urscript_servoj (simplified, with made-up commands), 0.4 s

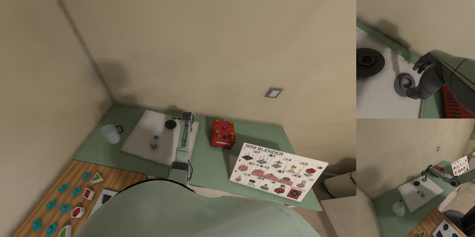R joints 37 26 75 -8 -65 13, 615 -414 79, 0 0 -100, 66 -75 0, 64, tips 20 15 149, 31 98 150, 8 98 150, -13 48 80. Torso joints 766. Base. Head -29 49. Camera 99 -37 893, 57 -31 -76, -48 -88 0
servoj([0.6484, 0.4470, 1.3175, -0.1389, -1.1339, 0.2198])
rq_move(113)
set_thumb([0.020, 0.015, 0.149])
set_index([0.031, 0.098, 0.150])
set_middle([0.008, 0.098, 0.150])
set_ring([-0.013, 0.048, 0.080])
set_torso([0.766])
set_base([0.000, 0.000, 0.0000])
set_head([-0.4990, 0.8607])

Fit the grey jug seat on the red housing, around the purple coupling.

servoj([0.6467, 0.4419, 1.2723, -0.1417, -1.0796, 0.2306])
rq_move(114)
set_thumb([0.019, 0.015, 0.149])
set_index([0.031, 0.097, 0.150])
set_middle([0.008, 0.097, 0.150])
set_base([0.000, 0.000, -0.0002])
